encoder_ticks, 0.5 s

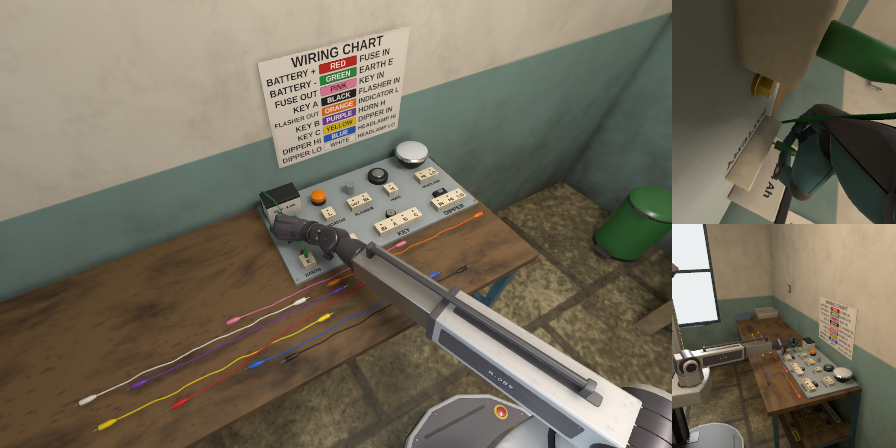R joints -23 84 199 47 -13 -127, 866 355 57, 94 -10 -32, 10 100 -1, 0, tips 16 38 103, 19 57 103, 7 33 70, -8 29 64, -17 31 57. Torso joints 506. Base. Camera 158 449 841, 61 -23 -76, -39 -92 -3
1788,3003,199,2578,1898,602,0,16,38,103,19,57,103,7,33,70,-8,29,64,-17,31,57,506,0,0,2048

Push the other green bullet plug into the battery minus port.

1789,2991,203,2620,1904,556,0,22,63,84,25,35,83,7,33,70,-9,29,62,-16,31,57,506,0,0,2048
